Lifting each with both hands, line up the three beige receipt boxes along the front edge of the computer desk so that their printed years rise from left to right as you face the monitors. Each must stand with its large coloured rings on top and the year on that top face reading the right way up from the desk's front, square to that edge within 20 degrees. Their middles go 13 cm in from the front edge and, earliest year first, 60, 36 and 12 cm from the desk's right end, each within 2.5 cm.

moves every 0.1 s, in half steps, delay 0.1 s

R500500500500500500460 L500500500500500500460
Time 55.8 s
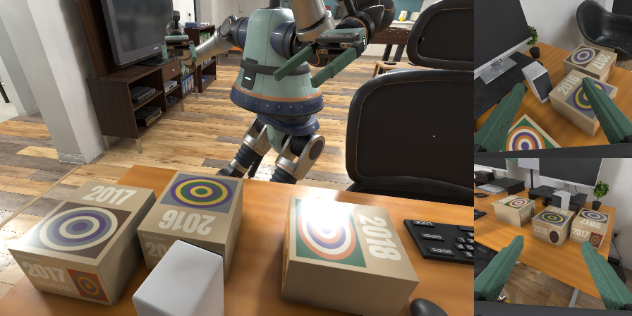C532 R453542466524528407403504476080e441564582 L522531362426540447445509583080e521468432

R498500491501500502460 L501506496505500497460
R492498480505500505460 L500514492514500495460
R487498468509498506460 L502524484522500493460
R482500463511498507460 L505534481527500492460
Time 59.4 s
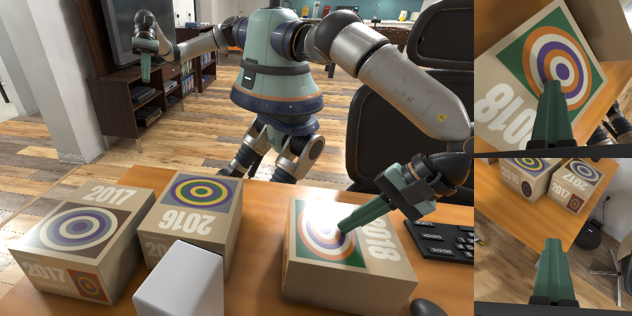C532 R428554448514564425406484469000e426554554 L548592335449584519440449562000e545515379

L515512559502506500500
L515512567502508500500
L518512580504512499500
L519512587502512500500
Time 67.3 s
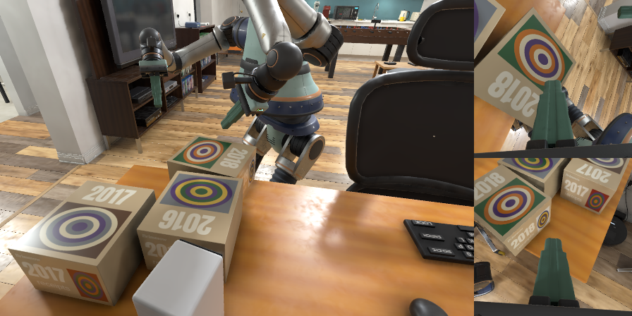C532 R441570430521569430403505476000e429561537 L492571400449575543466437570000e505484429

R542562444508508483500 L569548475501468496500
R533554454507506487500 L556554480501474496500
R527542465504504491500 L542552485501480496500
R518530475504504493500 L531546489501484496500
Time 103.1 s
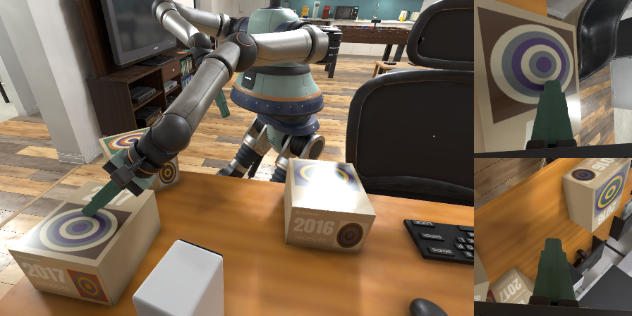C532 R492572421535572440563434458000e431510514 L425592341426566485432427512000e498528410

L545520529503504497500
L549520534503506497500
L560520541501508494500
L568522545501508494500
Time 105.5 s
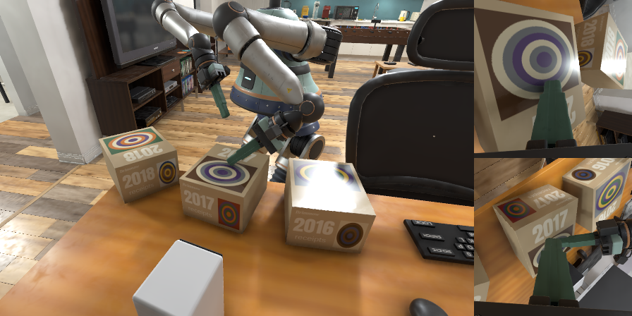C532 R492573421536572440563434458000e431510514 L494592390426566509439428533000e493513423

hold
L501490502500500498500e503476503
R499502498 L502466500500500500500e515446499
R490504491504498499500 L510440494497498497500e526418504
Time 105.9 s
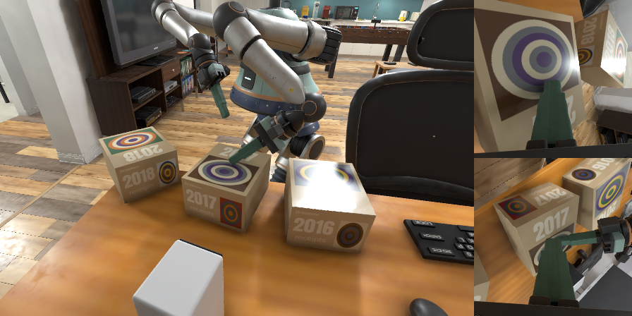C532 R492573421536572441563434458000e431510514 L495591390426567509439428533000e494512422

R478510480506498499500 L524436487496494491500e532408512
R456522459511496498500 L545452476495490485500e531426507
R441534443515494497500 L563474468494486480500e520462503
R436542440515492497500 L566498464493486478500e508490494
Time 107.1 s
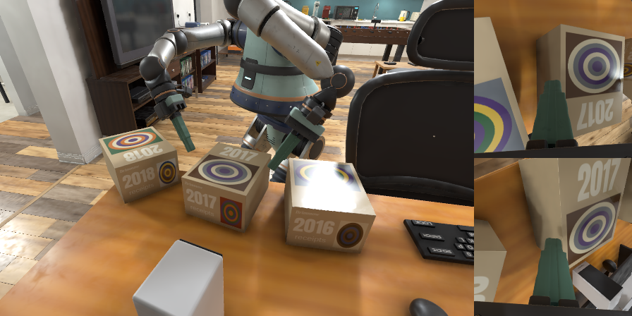C532 R469589399545580460564440452000e443533494 L519588377448585489416452526000e500500417

hold
R498502500 L500504498
R498516501500500502500 L503520497
R496534501 L505540497502500500500
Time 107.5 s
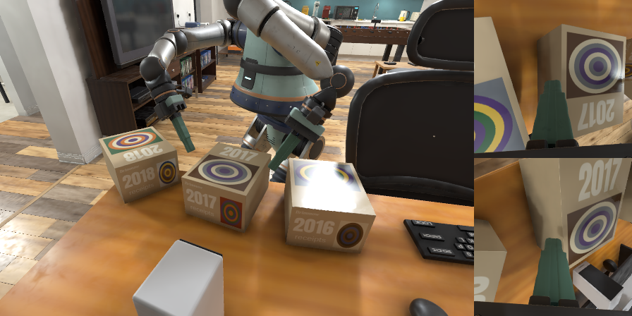C532 R469589399544580460564441452000e443533494 L520588377448585489416452526000e500500417

R498546501 L505550497
R500548500 L500548498
R502536499 L498536501
R507524497 L493522503
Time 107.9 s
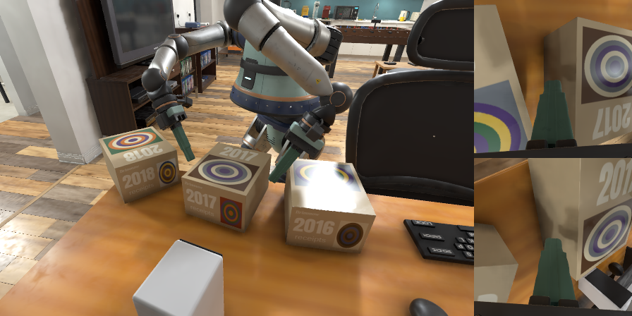C532 R469597399543581460565441452000e443538494 L520598377448585490416452526000e501507412

R516510493 L484510508
R525504489 L475502511
R525500489 L473500512
R523500491 L477500509
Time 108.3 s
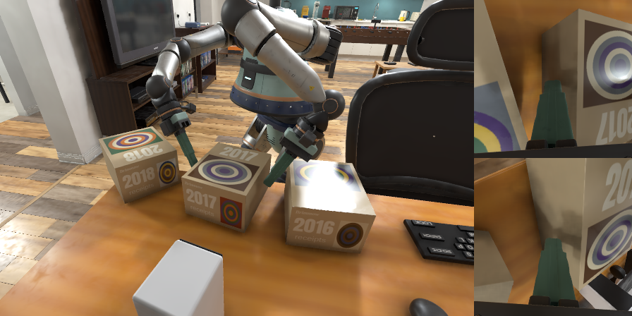C532 R472600398544580460565441452000e446540493 L517601378448585490416452526000e499508414

R518500492 L482500508
R518498492 L482498508
R518488492 L484486507
R518474494499498498500 L486474505
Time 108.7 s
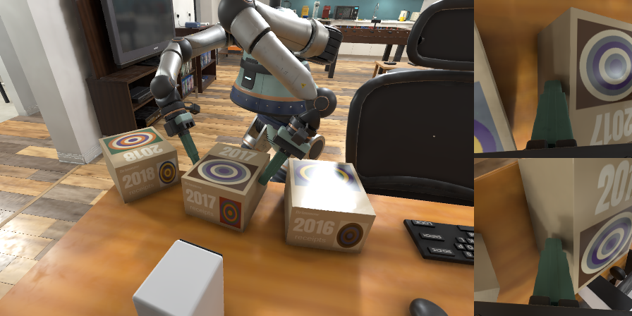C532 R474600397542581460565442451000e447540491 L514601379449586489415453525000e497507418

R522458495 L486462505
R522452495 L486458507
R522466495 L486470507
hold
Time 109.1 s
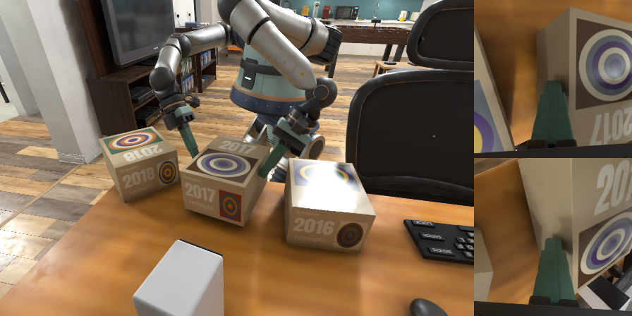C532 R474594396541582460566443451000e446536491 L514594379450586489415454525000e497503422

hold
hold
R524486493 L484488507
R531470491 L480474508
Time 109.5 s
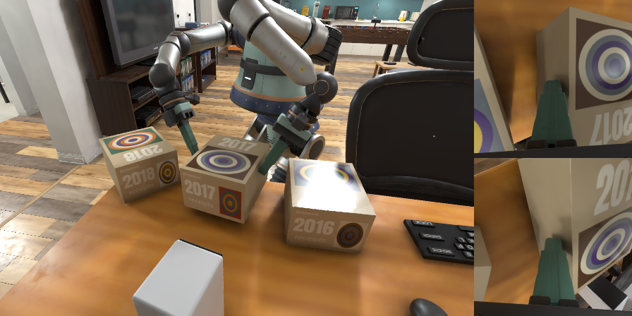C532 R474593396541582460566443451000e446535491 L514593380450586489415454525000e497502422

R535458492497500495500 L475464509501506504500
R538454497496504493500 L473460508501510506500
R539462501496510493500 L470466505503514507500
R542472504496514493500 L469478503503520507500
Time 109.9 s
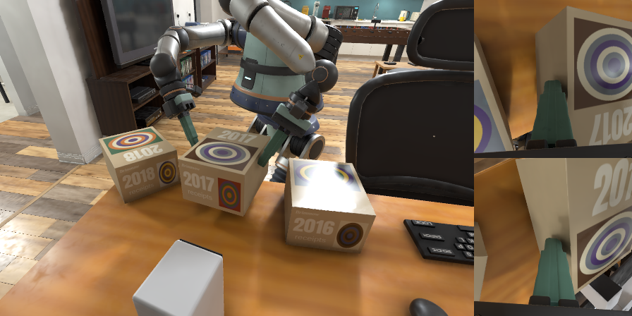C532 R474586397539582458564443448000e445531492 L513586379451586489415455528000e497498427

R544484506496516491500 L468490505503524507500
R544490506496516491500 L468496505503524507500
R542490506496516491500 L468498505503524507500
R542490504494516490500 L470498505504524507500
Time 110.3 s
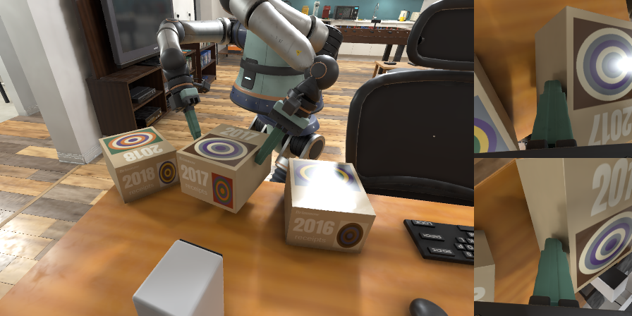C532 R476585400531583453556444439000e440525496 L511584378451587496419456540000e497498426

R540490503494516492500 L470498507504524507500
R539488501494514492500 L471500510505522505500
R537488500494514492500 L471500512505522505500
R535490498494514492500 L473500512504522507500
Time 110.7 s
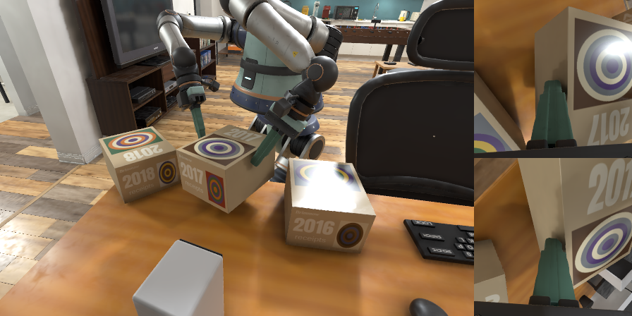C532 R477585403525583449547444432000e439519499 L509584376452588502425457551000e498499424

R536488496494514492500 L473500512504520507500
R536488496494512492500 L474500514505520505500
R536488496492512492500 L474500514507520506500
R534488494492512492500 L474500514507518506500
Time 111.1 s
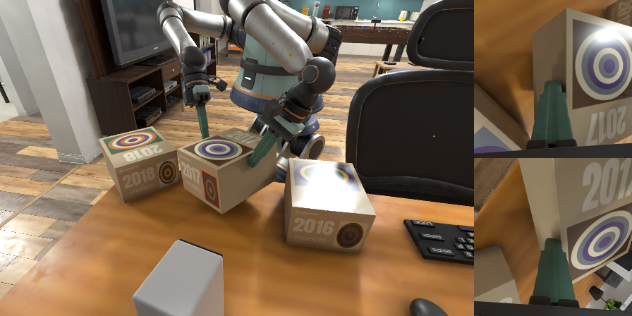C532 R479585406518583447538444426000e440513499 L507584375453588508432458561000e498500423

R532488493494512492500 L474500516507518506500
R530488493494512492500 L473500518507518506500
R516500502497514497500 L484502507501516502500
R509500504498514500500 L487502503500516500500
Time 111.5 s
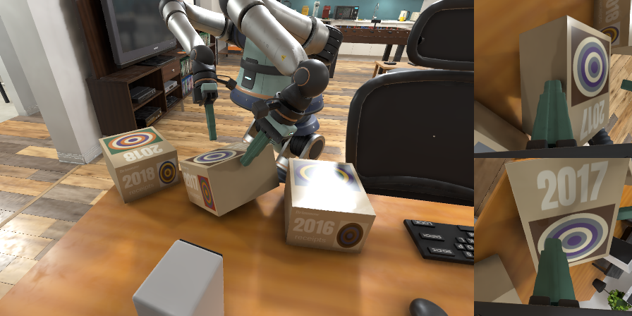C532 R484584406515581443529441425000e442508498 L503584376453587515441456567000e498501422

R512498501498514500500 L486500507500516500500
R513500497500516500500 L486498509500514500500
R513500497500518500500 L486500509500516500500
R515500497500518500500 L483500510500518500500
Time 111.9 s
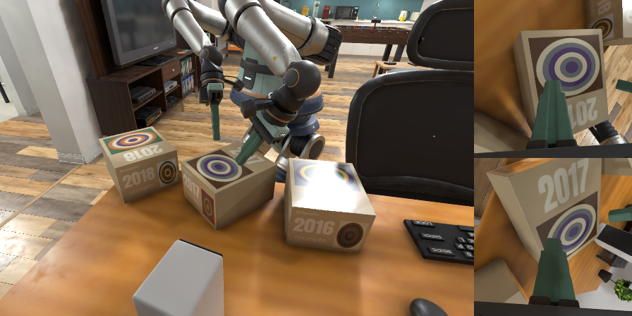C532 R486584406508580441520441422000e446505496 L500584378455587520449456574000e497502422

R515500497500518498500 L481500512498518500500
R515500495500520498500 L481500512498520500500
R514498495500522500500 L481500512498522500500
R515498495500526502500 L480500514498524500500
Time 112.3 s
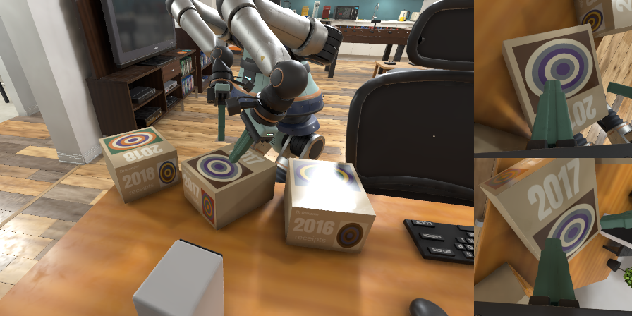C532 R489584405500580440508441420000e450504493 L495584380459587526461457581000e496503424

R517500498500528500500 L478500515498526500500
R517500496498530500500 L477500517498530500500
R517500496498534500500 L477502517498534500500
R518500494500536500500 L477502519498534501500
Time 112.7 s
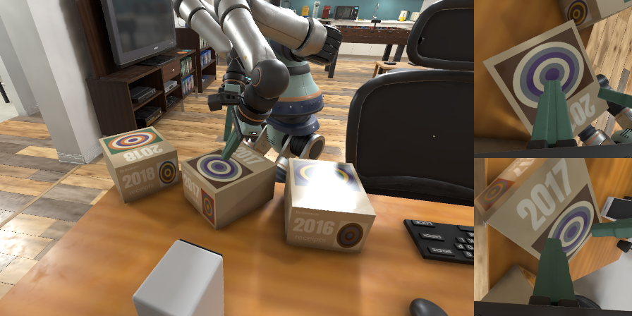C532 R493584405486580441491440421000e457504488 L491584384465588533478458588000e494504427

R518506494500536500500 L477502521498534501500
R506484483494532509500 L478508522498534500500
R508504494497524503500 L484510517498526500500
R504524507503512495500 L492506508500512500500
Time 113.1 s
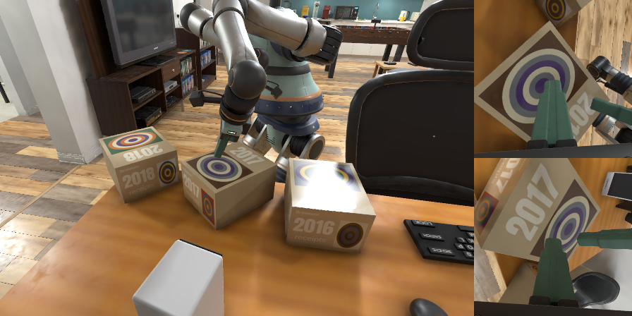C532 R496583402470578445473438426000e462514482 L486586388474588539502460592000e493506430

hold
hold
hold
R495498503501490494500 L519492490495496503500e510478492
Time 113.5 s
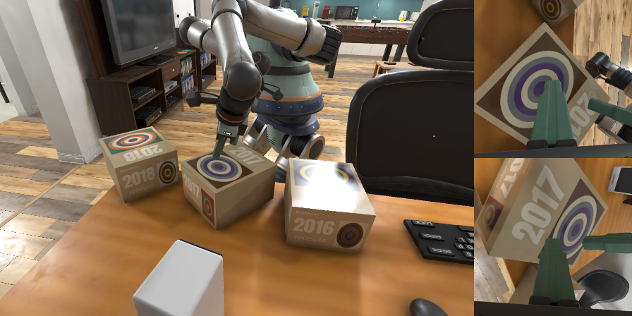C532 R497586403471580447469440426000e461523481 L486586389475588540504460591000e492506430

R490496506505482489500 L538482480492490506500e518462486
R484496507506476485500 L550478473490486508500e521464482
R484496508506472483500 L552480469490486508500
R479496510507472481500 L552484469490486508500
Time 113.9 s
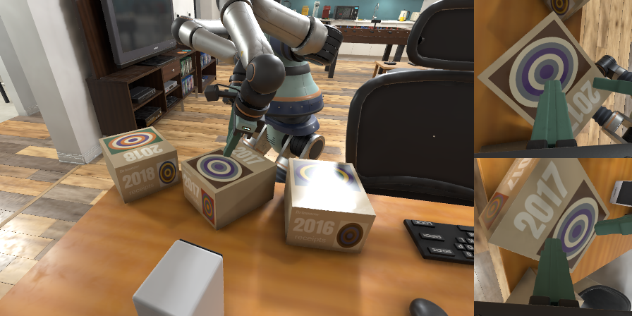C532 R494585404485583447475445421000e454523485 L494583384468589533499465594000e495500428

R477498511507470481500 L553486467488486509500
R477500511507470481500 L546492470488486509500
R475502511507470479500 L542496471488484509500
R473504512507472481500 L537502472488484509500
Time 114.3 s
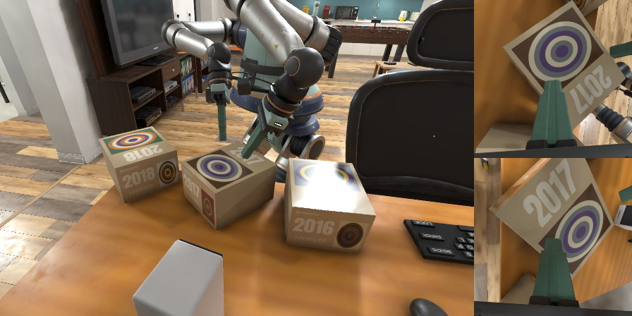C532 R489584407509586450486452414000e443526494 L504580378459589521491473596000e499497423

R473506512507470481500 L531506472490486508500
R474510513508470481500 L524510475490486508500
R474512513508470481500 L520514476488484509500
R476512513506470483500 L513518480488484509500e502512484
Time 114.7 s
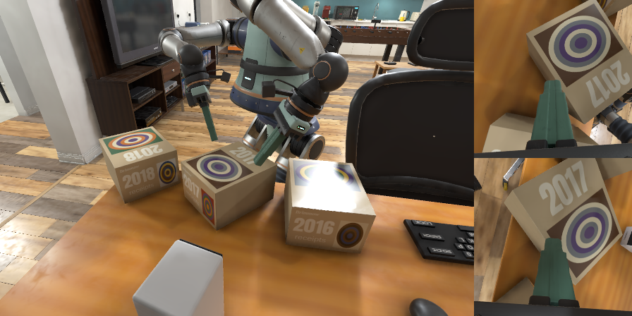C532 R484586409532586460499458409000e438533500 L511582372451587508482481596000e503495418

R478512513506472483500 L506522485490486508500e496516489
R483512510506476485500 L499522487492488508500
R488510507503480486500 L496520491492490506500
R490508506502484490500 L495516495493492504500
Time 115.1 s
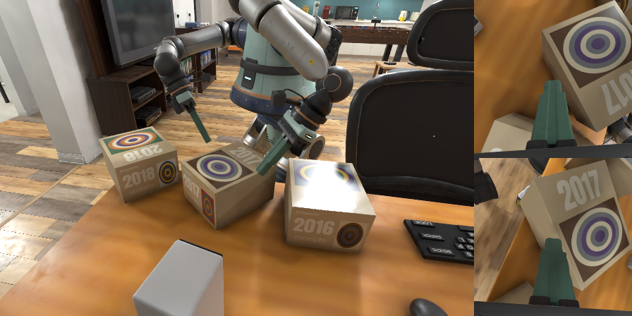C532 R479588412550582471512461409000e438540500 L512586369445584497473486595000e503498415

R492508506504488493500 L494514499495494503500
L497508497497496503500
R498502501500498500500
L500500502500500500500
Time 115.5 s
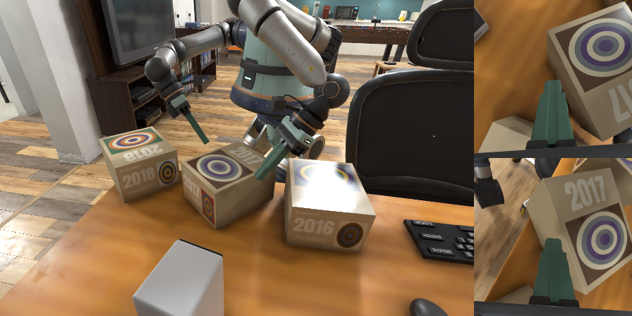C532 R478589413556580477517462409000e440542498 L511589368443582492469489595000e502499414

hold
R500502500 L500504500
R498516501 L500518500
R495534505502500500500 L500534498500498500500
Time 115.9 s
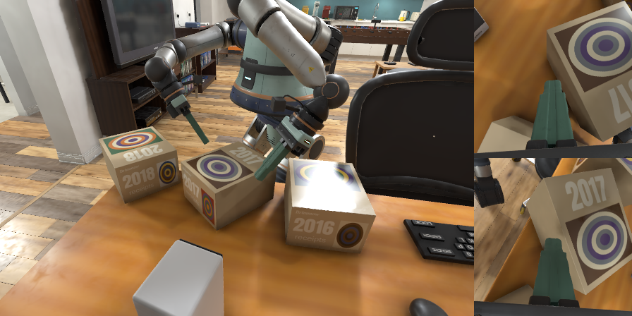C532 R478589413556580476517461409000e440542498 L511589368444582492470489595000e502499414

R495544503 L500546498
R500548502500498500500 L500548500
R502538499 L498538501
R505524495 L495522505
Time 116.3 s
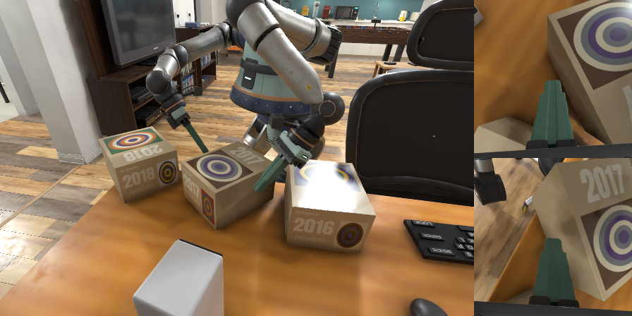C532 R477599413556580477517462409000e441546499 L511599368444582491469488594000e502505411

R511508486 L489508514
R517502479 L482504523
R517500479 L483500521
R515500481 L486500517
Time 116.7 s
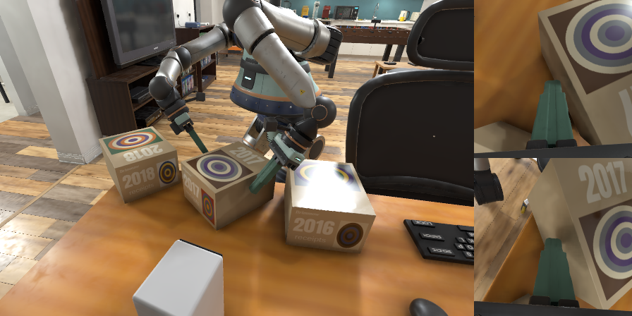C532 R480601410556580477518462409000e445547496 L508601371444582491469489594000e500507413

R514500485 L487500513
R511496486 L487498513
R511486488 L487488513
R511472490 L489474514
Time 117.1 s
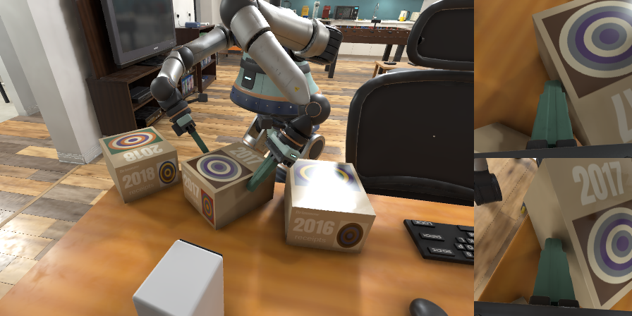C532 R481601408555580478518463409000e448547493 L506600373445583489467490594000e498506416

R511456490 L491462512
R511454488 L491460512
R513468489 L491474512
R512482491
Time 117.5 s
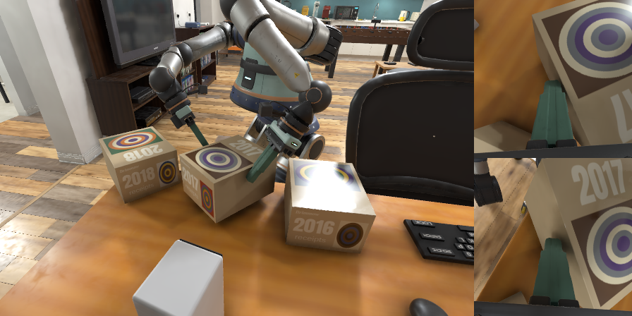C532 R481594408555581479518464409000e447544492 L506593373445583489467491594000e498502420

hold
hold
R513490489 L491496514
R516476485 L488484518
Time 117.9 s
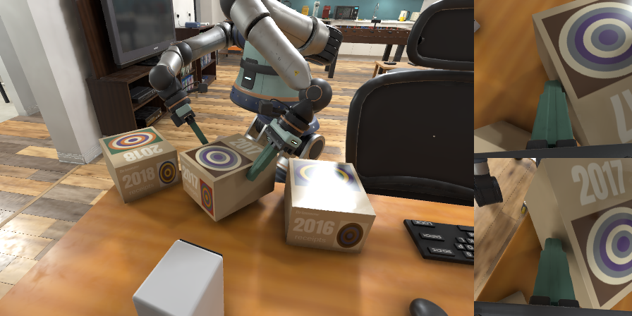C532 R481594408555581479519464409000e447543492 L506593373445583489467491594000e498501420

R521462482495502497500 L483470521503506503500
R523452483495506497500 L481464520505510503500
R526452486497512497500 L479464520505516503500
R530462486497518495500 L475476519505522503500
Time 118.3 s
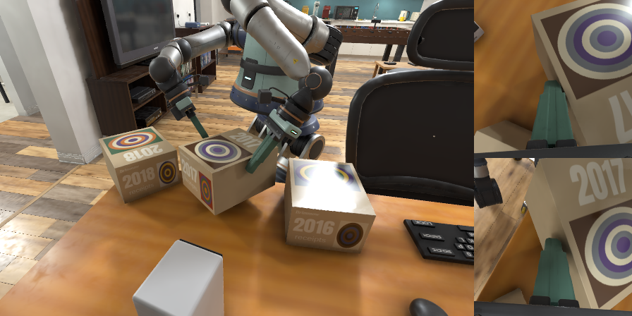C532 R482588408553582479517465408000e446540492 L505586373446583489468492594000e498498424

R533476489497522495500 L471490520507528504500
R533484491497524495500 L471500520507532504500
R531486491495524495500 L473504520507534504500
R529486490495526495500 L474504523507534504500
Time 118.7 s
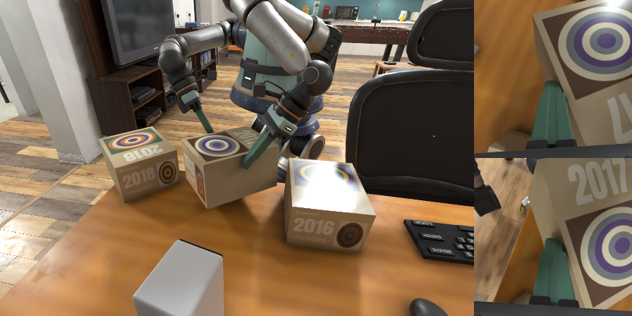C532 R485586410549583474504469405000e443538495 L502584372445583497483492598000e499497423

R527484488495526495500 L476504523508532502500
R528484486495526495500 L476504523508532502500
R526486486495528497500 L476504525510532502500
R522486485495528497500 L478504526510532502500
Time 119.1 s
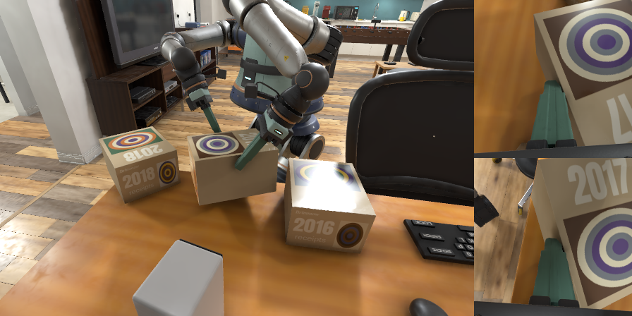C532 R490586411544584469488471405000e440536498 L499584371445584507502493600000e499499421

R520486484495526497500 L479504528508532502500
R519486482495526495500 L481504528508532502500
R517486481495528495500 L481506528508532500500
R515484481495528497500 L483506529508530500500
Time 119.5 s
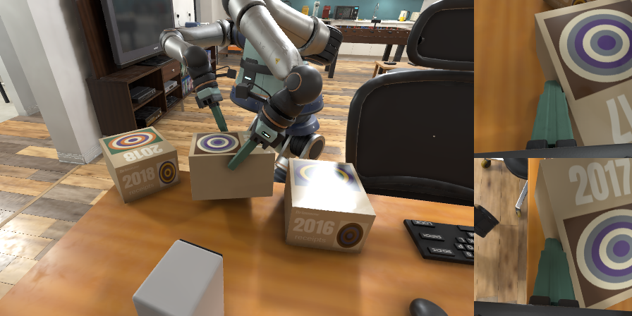C532 R494586413538585465472475408000e439533498 L495584371448583517520493598000e500500419

R513484480495526497500 L483506529508530500500
R509486478495528497500 L485504529510532500500
R509488478495528497500 L485504529510532500500
R509488478494528499500 L486504532509532498500
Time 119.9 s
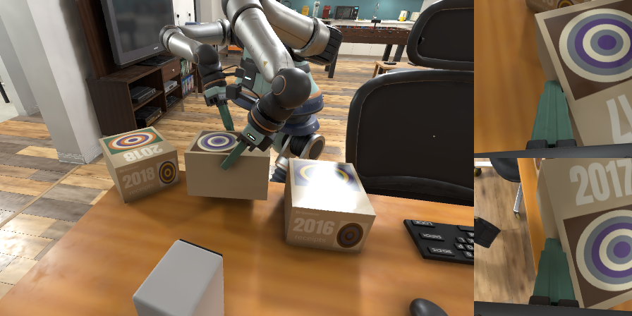C532 R498586413533586461456478413000e440530497 L491584372452583527538493592000e499502417

R505488477494528499500 L488506532509530498500
R502486476494530499500 L490506533509532498500
R502486476494530499500 L492506533509532498500
R502488474494532499500 L492504533509532498500
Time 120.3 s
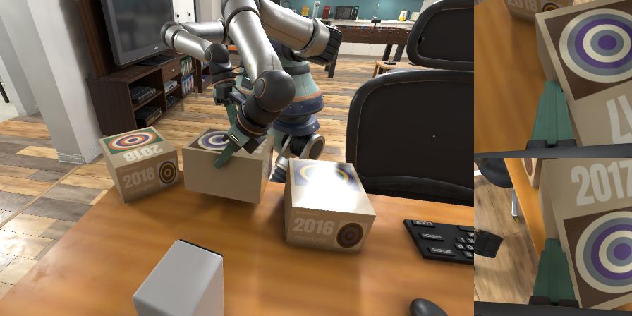C532 R502585413527587459441481421000e442528495 L487584374458584535555493583000e499504416

R498490473496532499500 L492504533507534497500
R496490472496534499500 L494504534507534496500
R494490472496536499500 L494506536507536496500
R492492471494536499500 L496508536507538496500
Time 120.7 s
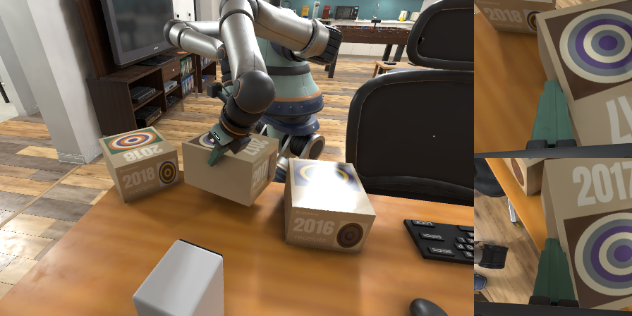C532 R507585412521588457427485434000e445526491 L484584376466584543571493570000e498506416

R490500471494536499500 L498514534507536496500
R484526474496530501500 L503538531507528496500
R479552475495522503500 L509562525507520496500
R474558480 L514566520
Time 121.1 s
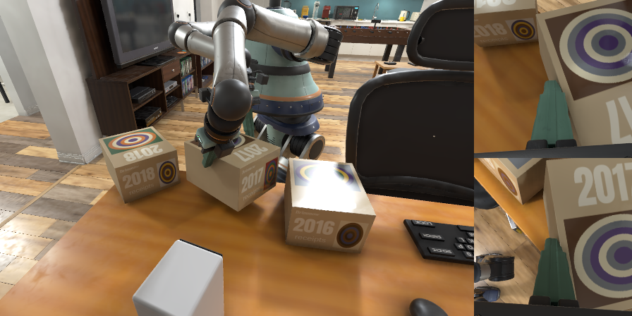C532 R510590410516588455416488448000e450527488 L480589380475584549584493554000e497510417

R470546481 L517556516
R469530483 L519542517
R467520482 L519530515
R467512484 L519520515
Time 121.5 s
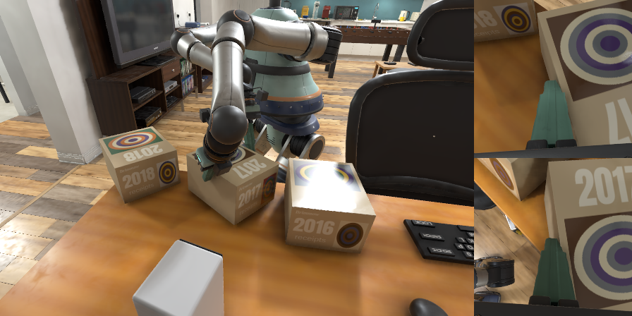C532 R511599410516587454415489449000e451533487 L480599380475583549585494553000e496517415

R466512486
hold
hold
R483504504501506504500 L499504496505504497500
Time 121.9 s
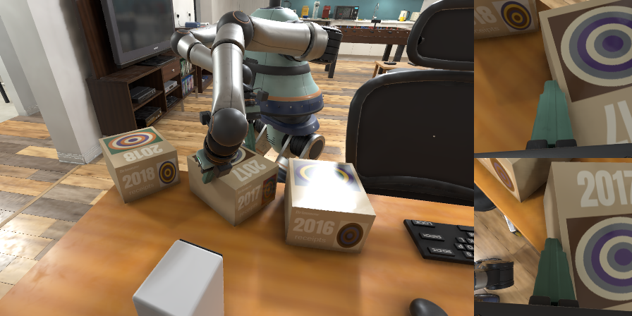C532 R511599409516587453415488449000e451533487 L480600380475584548584494554000e496517415

R502494517502502500500 L480498479500502498500
R512464517500500500500 L480470479498500500500
R511436513500500500500 L491438488500498500500
R494436515503508497500 L514428491500492500500
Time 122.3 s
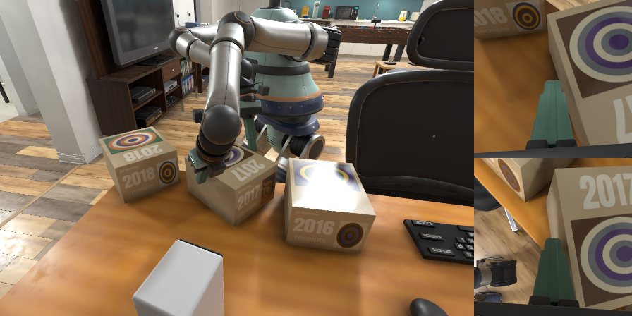C532 R513594412517587453415489449000e450532488 L476596377475584547584495554000e497517413

R479452520507514489500 L533436491502482500500
R465466525509520486500 L546444488501472502500
R458476529512524484500 L554452488501466502500
R456482529512526482500 L557460487501464502500
